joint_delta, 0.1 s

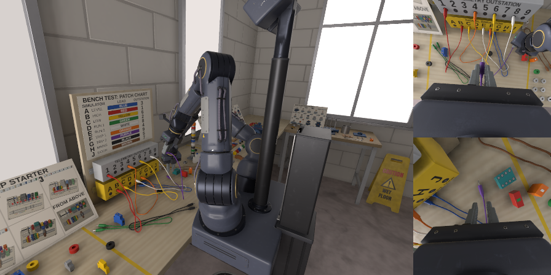R joints -15 60 -23 84 -13 29 43, 582 -198 75, 18 -10 -98, -48 -88 0, 20. L joints -72 34 -39 110 -22 34 52, 444 -5 303, 47 0 -88, 0 -100 0, 11. Torso joints 583. Base. Camera -167 678 679, 47 -82 -32, -86 -51 4

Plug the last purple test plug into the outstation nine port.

L500500500500500500500490 B500500500
